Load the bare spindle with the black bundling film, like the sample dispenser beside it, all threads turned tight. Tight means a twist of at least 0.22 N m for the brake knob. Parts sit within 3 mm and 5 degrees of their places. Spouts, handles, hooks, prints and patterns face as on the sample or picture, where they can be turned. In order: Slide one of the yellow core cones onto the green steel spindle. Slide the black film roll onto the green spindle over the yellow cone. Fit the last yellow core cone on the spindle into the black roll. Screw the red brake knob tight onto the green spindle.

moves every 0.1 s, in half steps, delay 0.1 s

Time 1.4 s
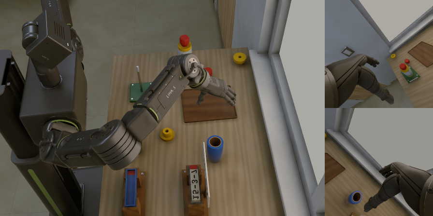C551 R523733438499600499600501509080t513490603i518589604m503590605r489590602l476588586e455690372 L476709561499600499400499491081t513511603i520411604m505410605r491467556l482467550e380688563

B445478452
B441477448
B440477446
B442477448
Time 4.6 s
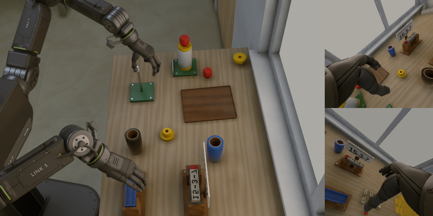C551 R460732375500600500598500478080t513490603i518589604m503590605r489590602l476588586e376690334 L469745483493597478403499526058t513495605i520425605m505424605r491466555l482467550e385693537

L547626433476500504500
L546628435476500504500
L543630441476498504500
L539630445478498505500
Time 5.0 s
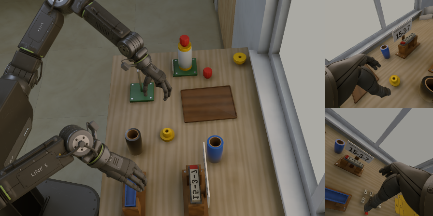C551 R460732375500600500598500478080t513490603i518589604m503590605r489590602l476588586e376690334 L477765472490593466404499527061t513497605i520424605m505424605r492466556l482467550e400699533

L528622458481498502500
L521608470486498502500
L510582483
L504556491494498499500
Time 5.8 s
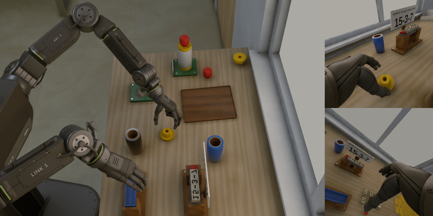C551 R460732376500600500598500478080t513490603i518589604m503590605r489590602l476588586e376690334 L483793463488588454403500525061t513497605i520424605m505424605r492466556l482467550e415716529

hold
hold
hold
L496496498
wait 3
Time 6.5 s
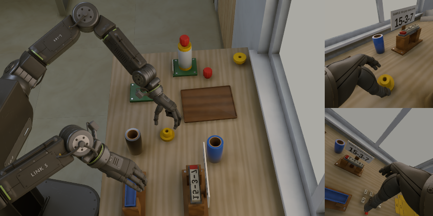C551 R460732375500600500598500478080t513490603i518589604m503590605r489590602l476588586e376690334 L483792463488588453403500525061t513497605i520424605m505424605r492466556l482467550e415716529

L497512492t500498500i500502500m500503500
L497524488t500496500i500505500m500505500
L498536486m500505500
L499538488t500496500i500505500m500505500
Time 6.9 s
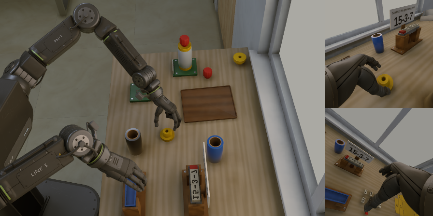C551 R460732376500600500598500478080t513490603i518589604m503590605r489590602l476588586e376690334 L483795462488588453403500525056t513495605i520427605m505427605r492466556l482467550e416716528

L499532493t500497500i500505500m500505500
L499524497t500497500i500505500m500505500
L498514499t500497500i500505500m500505500
Lt500497500i500505500m500505500
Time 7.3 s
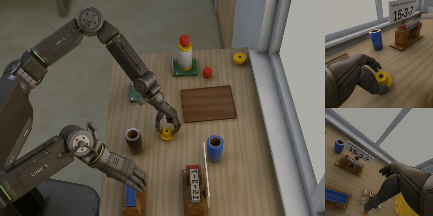C551 R460732375500600500598500478080t513490603i518589604m503590605r489590602l476588586e376690334 L483800461488588453403500525046t513491605i520433605m505433605r492466556l482467550e418719526

Lt500496500i500505500m500505500
Lt500496500i500505500m500505500
Lt500496500i500505500m500505500
Lt500495500i500505500m500505500
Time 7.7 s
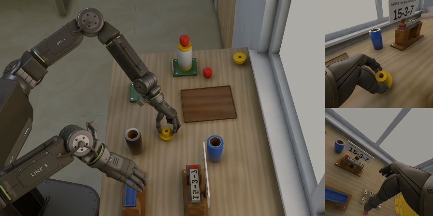C551 R460732375500600500598500478080t513490603i518589604m503590605r489590602l476588586e376690334 L483801461488588453403500525036t513487605i520439605m505439605r492466556l482467550e419720526

Lt500495500i500505500m500505500
Lt500499500i500505500m500501500
Li500506500
Lt500495499i500502499m500503499
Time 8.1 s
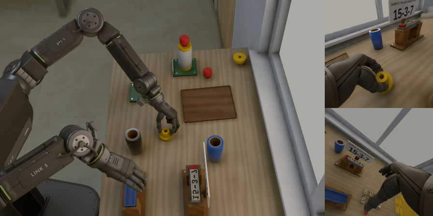C551 R460732375500600500598500478080t513490603i518589604m503590605r489590602l476588586e376690334 L483801461488588453403500525031t513486605i520444606m505441606r492466556l482467550e419720526

Lt501485497i499504498m500507497r500500498l501500498
Lt501483497i499504498m500507498
Lt501483496i499507498m500508497r500500497
Lt501483496l501500498
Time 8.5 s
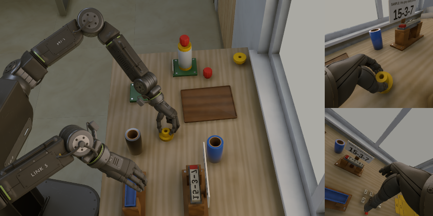C551 R460732375500600500598500478080t513490603i518589604m503590605r489590602l476588586e376690334 L483801461488588454403500525028t513483604i520444605m505442605r492466554l482467549e419720526

L496488503r500500498
L494470508500498500500m500509497r500500498l500500498
L488446525500496500500i499508498r500500498l500500498
L477426549500492500500
L470414574500486500500r500500498l500500498e430442547
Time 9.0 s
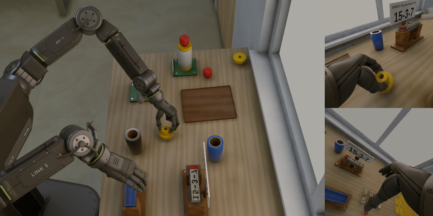C551 R460732375500600500598500478080t513490603i518589604m503590605r489590602l476588586e376690334 L483797462488588453403500525027t513483604i520444605m506442605r492466552l482467546e417717527

L462408595500482500500t501481496i499509498m499510497r500500498
L458408604500480500500t501479494i499510497m499511496r500500498l500499498
L455410609502480501500t501477494i498511497m499512496r500499498
L455412611502478501500
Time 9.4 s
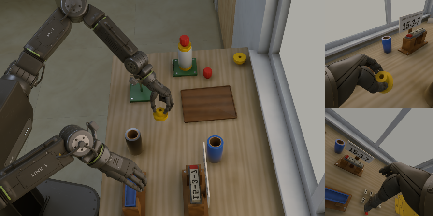C551 R460732375500600500598500478080t513490603i518589604m503590605r489590602l476588586e376690334 L477781478494588452401501514027t513483604i521445605m505443605r492466549l482466544e399707539

L454412613502478501500l500499499e388480551
L454414613500476500500r500499499e387484542
L454414613499476502500e390484532
L454416613501476503500
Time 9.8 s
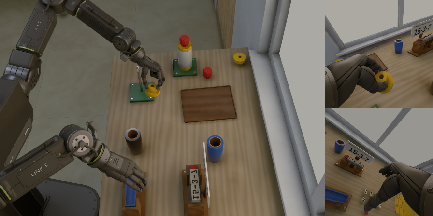C551 R460732376500600500598500478080t513490603i518589604m503590605r489590602l476588586e376690334 L471767497500588452400501502027t513483605i520445605m505443605r492465548l482465543e380704547

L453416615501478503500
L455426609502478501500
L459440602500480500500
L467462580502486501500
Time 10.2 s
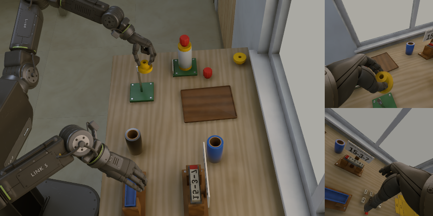C551 R460732376500600500598500478080t513490603i518589604m503590605r489590602l476588586e376690334 L465756513505588452400500490027t513483605i520445605m505443605r492465547l482465543e368702549

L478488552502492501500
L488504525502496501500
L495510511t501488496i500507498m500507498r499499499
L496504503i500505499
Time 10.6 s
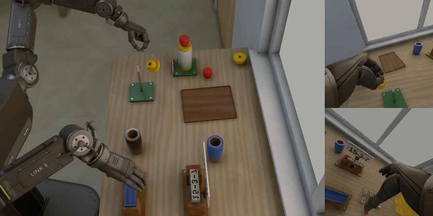C551 R460732376500600500598500478080t513490603i518589604m503590605r489590602l476588586e376690334 L461752523508588453401500484000t514463600i518454603m505453602r492465547l482465543e361703550

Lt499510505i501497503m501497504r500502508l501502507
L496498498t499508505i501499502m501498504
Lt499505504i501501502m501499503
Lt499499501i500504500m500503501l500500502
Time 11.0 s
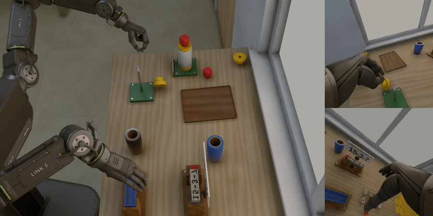C551 R460732376500600500598500478080t513490603i518589604m503590605r489590602l476588586e376690334 L461753524508588453401500484002t513468603i520453605m505453604r492466553l482467548e361703550

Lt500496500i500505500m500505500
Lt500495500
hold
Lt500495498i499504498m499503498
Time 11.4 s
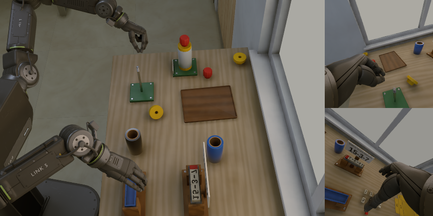C551 R460732376500600500598500478080t513490603i518589604m503590605r489590602l476588586e376690334 L461753524508588453401500484000t513466604i520457606m506457605r492466555l482467550e361703550

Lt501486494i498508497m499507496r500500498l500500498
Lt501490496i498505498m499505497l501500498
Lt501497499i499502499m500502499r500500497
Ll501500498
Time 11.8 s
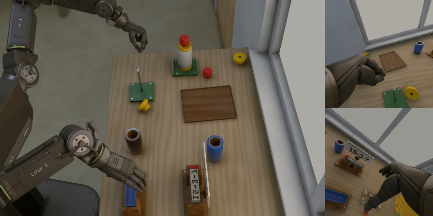C551 R460732376500600500598500478080t513490603i518589604m503590605r489590602l476588586e376690334 L461753524508588453401500484000t513464604i520459605m505459605r492466554l482467549e361703550

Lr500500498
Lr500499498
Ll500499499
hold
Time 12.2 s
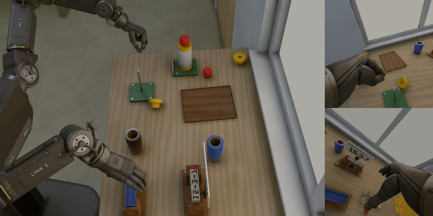C551 R460732376500600500598500478080t513490603i518589604m503590605r489590602l476588586e376690334 L461753524508588453401500484000t513465604i520459605m505459605r492466551l483467547e361703550

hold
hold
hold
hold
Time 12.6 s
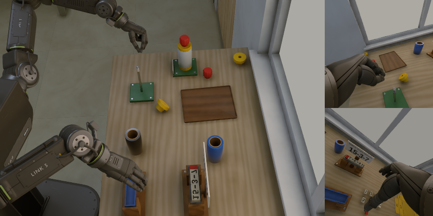C551 R460732376500600500598500478080t513490603i518589604m503590605r489590602l476588586e376690334 L461753524508588453401500484000t513465604i520458605m505459605r492466551l482466546e361703550

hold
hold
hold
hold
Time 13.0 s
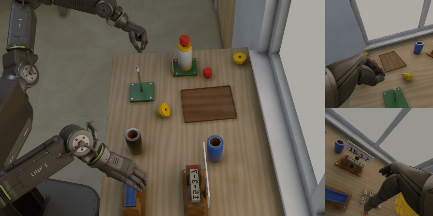C551 R460732376500600500598500478080t513490603i518589604m503590605r489590602l476588586e376690334 L461753524508588453401500484000t513465604i520458605m505459605r492466551l482466546e361703550

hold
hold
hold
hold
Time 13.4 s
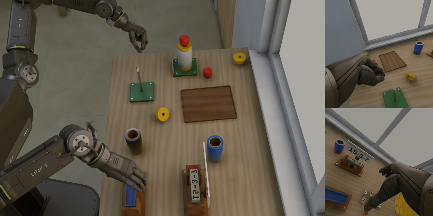C551 R460732376500600500598500478080t513490603i518589604m503590605r489590602l476588586e376690334 L461753524508588453401500484000t513465604i520458605m505459605r492466551l482466546e361703550

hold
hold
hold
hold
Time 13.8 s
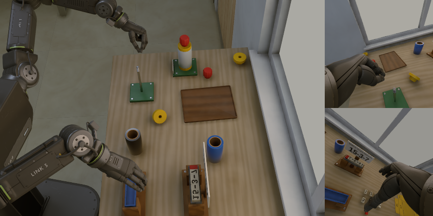C551 R460732376500600500598500478080t513490603i518589604m503590605r489590602l476588586e376690334 L461753524508588453401500484000t513465604i520458605m505459605r492466551l482466546e361703550

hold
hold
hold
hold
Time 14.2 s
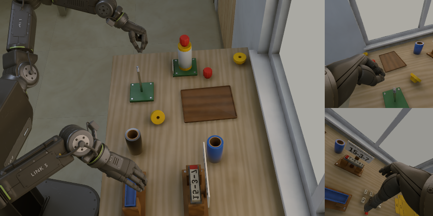C551 R460732376500600500598500478080t513490603i518589604m503590605r489590602l476588586e376690334 L461753524508588453401500484000t513465604i520458605m505459605r492466551l482466546e361703550

hold
L501504483498500499500
L508514464496500498500t500503501i501496502m500495502r500500501l500500501
L516528437490500498500t499521503i503478504m501476504r500500502
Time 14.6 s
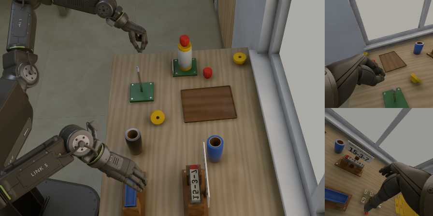C551 R460732376500600500598500478080t513490603i518589604m503590605r489590602l476588586e376690334 L461753523508588453401500484000t513465604i520458605m505459605r492466551l482466546e361703550

L523538414486498498500t500538501i503464502m501461502
L528548394479494497500t500538499i499463499m500463499r500500502l500500501
L531556382476492495500i497475496m499476496l500500501
L532562376472490494500r500500502l500500501
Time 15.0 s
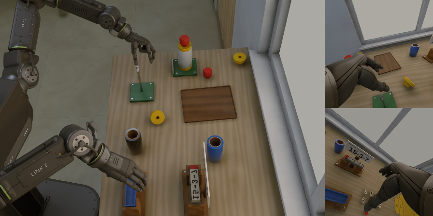C551 R460732376500600500598500478080t513490603i518589604m503590605r489590602l476588586e376690334 L465759511509584447402500483058t512496606i523427608m506424608r492466553l482466547e368702548

L532570374470488493500t500504499i499494498m500496499l500500501
L530582379470488493500r500500502l500500501e642454405
L525594390473488492500l500500501e647486408
L519600416477488493500l500500501
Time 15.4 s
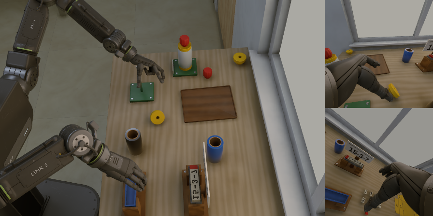C551 R460732376500600500598500478080t513490603i518589604m503590605r489590602l476588586e376690334 L471770491515575436403500477079t512507604i520417606m505413605r492466555l482466548e386693537

L512596446483488494500
L504576473l500501501
L499554488495494497500
L498528495
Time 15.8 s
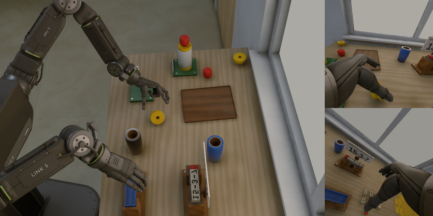C551 R460732375500600500598500478080t513490603i518589604m503590605r489590602l476588586e376690334 L474785480521567429404500471080t512508604i520417606m506413605r492466555l482467549e404698528

hold
hold
L498500499
hold
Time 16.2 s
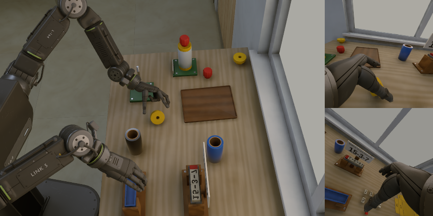C551 R460732375500600500598500478080t513490603i518589604m503590605r489590602l476588586e376690334 L474789479523566429405500470080t512508604i520417606m506413605r492466555l482467550e407700528

hold
L497518501t500494500i500500499m500505500
L497538501i500500499
L497554501t500495500i500500499m500505500
L497556501t500496500i500498499m500505500
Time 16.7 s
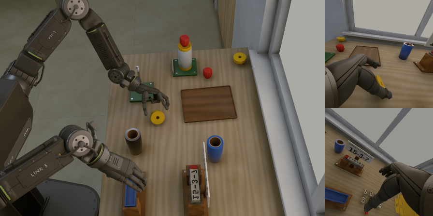C551 R460732375500600500598500478080t513490603i518589604m503590605r489590602l476588586e376690334 L474792479523566429405500470071t513502604i519420607m506418605r492466555l482467550e408702528

L497546501t500495500i500497498m500505500
L497532501t500495500i501495498m500505500
L498518499t500495500i501492498m500505500
Lt500495500m500505500
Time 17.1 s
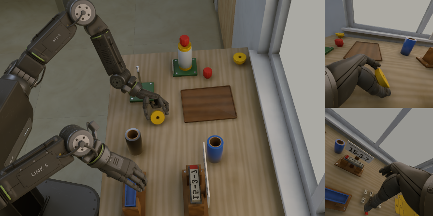C551 R460732376500600500598500478080t513490603i518589604m503590605r489590602l476588586e376690334 L474800479523566429405500470063t513497604i520420607m505423605r492466555l482467550e412708528

Lt500495500i500494498m500505500
Lt500495500m500505500
Lt500496500m500505500
Li500499500m500502500
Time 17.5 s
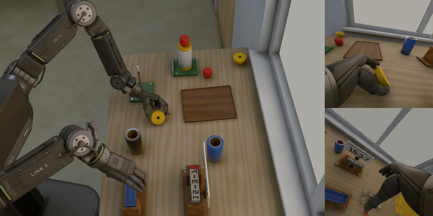C551 R460732375500600500598500478080t513490603i518589604m503590605r489590602l476588586e376690334 L474801479523566429405500470058t513493604i520416606m505429605r492466555l482467550e412709528

Lt501486499i500504501m500506499r500500498l501500499
Lt501475496i500509502m500511498l501500498
Lt501473495i499511502m500514497r500500497
Li499509501m499518496l501500498
Lt501479495i499510500m499521495r500500498l501500498
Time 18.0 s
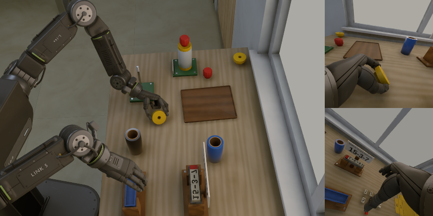C551 R460732376500600500598500478080t513490603i518589604m503590605r489590602l476588586e376690334 L474801479523566429405500470048t513485604i520422607m505427606r492466553l482467548e412709528

Lt501478495i500510500r500500498
Lm500521495r500500498l500500498
hold
Lt501476494i500507500r499500498l500500498
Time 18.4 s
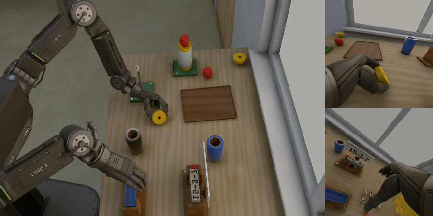C551 R460732376500600500598500478080t513490603i518589604m503590605r489590602l476588586e376690334 L474801479523566429405500470047t513486605i519425607m505428606r492466551l483467546e412709528

hold
L498490499r500500498l500499498
L498476499
L496454498
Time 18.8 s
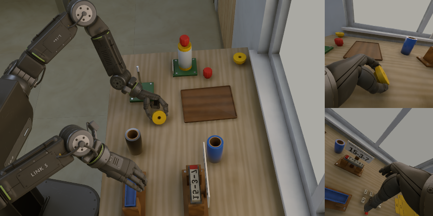C551 R460732376500600500598500478080t513490603i518589604m503590605r489590602l476588586e376690334 L474800479523566429405500470047t512486604i519425607m505428606r492466549l482467544e412709528

L496430498r500499499l500499499
L496404498e454434499
L498384499e440422496
L498370499e429420496
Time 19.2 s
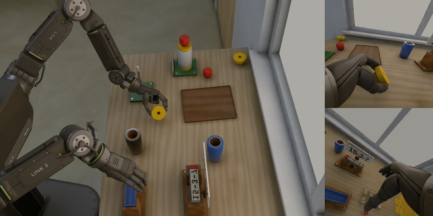C551 R460732376500600500598500478080t513490603i518589604m503590605r489590602l476588586e376690334 L474791479523566429405500469047t512486604i519425607m505428606r492465548l482466543e408702529

L498364499r499499499l500499500e421426499
L496362498e418436501
L496362498e416446505
L496362498e420458507
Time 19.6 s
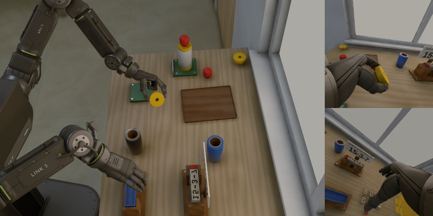C551 R460732375500600500598500478080t513490603i518589604m503590605r489590602l476588586e376690334 L474770479523566429405500469047t512486604i519425607m505428606r491464547l482465543e395689528

L498366499
L498376499
L496392498
L496418498
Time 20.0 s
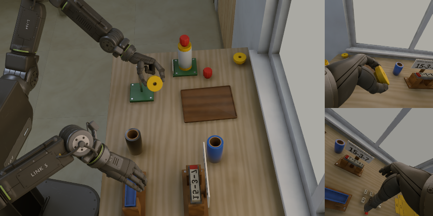C551 R460732375500600500598500478080t513490603i518589604m503590605r489590602l476588586e376690334 L474746479523566429405500469047t512486604i519425607m505428606r491464547l482465543e380682529

L496452498
L498478499
hold
hold
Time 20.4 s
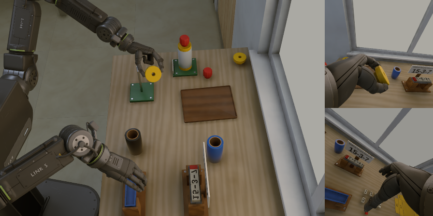C551 R460732375500600500598500478080t513490603i518589604m503590605r489590602l476588586e376690334 L474738479523566429405500469047t512486604i519425607m505428606r491464547l482465543e377681530

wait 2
L496502500500502500500
L491510500500504500500e503522521
L485524504500508500500
L480538506500512500500
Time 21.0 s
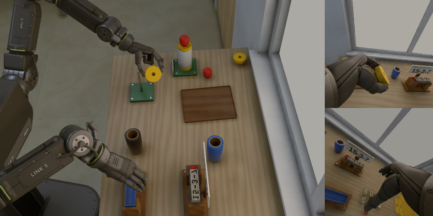C551 R460732375500600500598500478080t513490603i518589604m503590605r489590602l476588586e376690334 L473739479522566428404500471047t512486604i519425607m505428606r491464547l482465543e377684532

L474552508500514500500e504564557
L472562507500516500500e505580564
L475568506500514500500e506598571
L480570504500512500500e508624577
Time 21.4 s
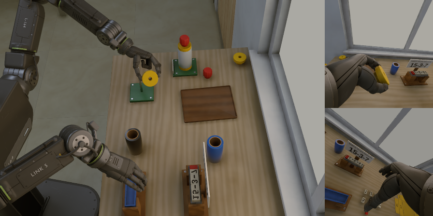C551 R460732375500600500598500478080t513490603i518589604m503590605r489590602l476588586e376690334 L470746481517566427403500477047t512486604i519425607m505428606r491464547l482465543e377691539

L488566503e508654577
L495570502e511678567
L506572496501496498500e519664544
L514566489501492498500e527630522
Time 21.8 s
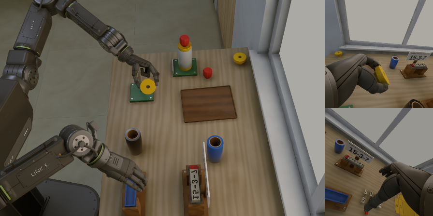C551 R460732376500600500598500478080t513490603i518589604m503590605r489590602l476588586e376690334 L468758481513566426402499482047t512486604i519425607m505428606r491464547l482465543e378714552

L519552487503488499500e526616510
Re504500502 L517536492502486501500e521626503
L514524498500486500500e513636495
L512516497500488500500e511624490
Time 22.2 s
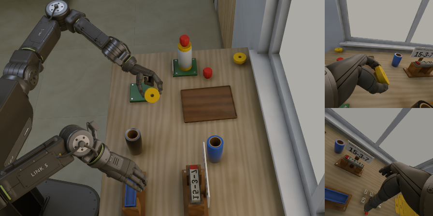C551 R460732375500600500598500478080t513490603i518589604m503590605r489590602l476588586e376690334 L471767480517567427403500477047t512486604i519425607m505428606r491464547l482465543e382735555

L511512496500488500500e514600484
L510508493500490500500e514572484
hold
hold
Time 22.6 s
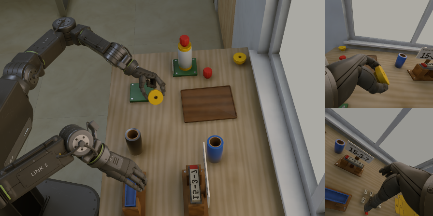C551 R460732376500600500598500478080t513490603i518589604m503590605r489590602l476588586e376690334 L473770480521566428404499471047t512486604i519425607m505428606r491464547l482465543e384752553

L498500499
hold
hold
hold
L497484501503502499500
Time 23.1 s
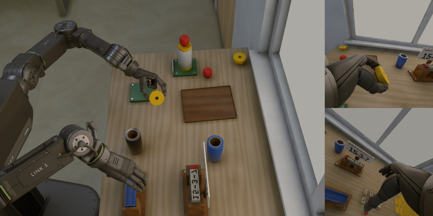C551 R460732376500600500598500478080t513490603i518589604m503590605r489590602l476588586e376690334 L474770479522566429405499469047t512486604i519425607m505428606r491464547l482465543e385754552

L498474504506504501500
L503478512516508503500
L510494520525512507500i499508500m501520494
L514510526533516509500
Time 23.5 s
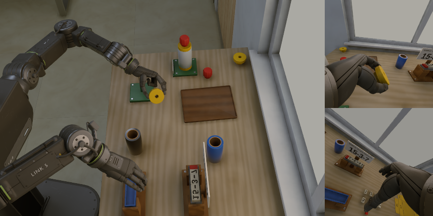C551 R460732376500600500598500478080t513490603i518589604m503590605r489590602l476588586e376690334 L474768480521569430404500471047t512486604i519425607m505428606r491464547l482465543e386753552

L514520526540520510500
L513524524542522509500
L511524523543522507500
L510522520544522505500
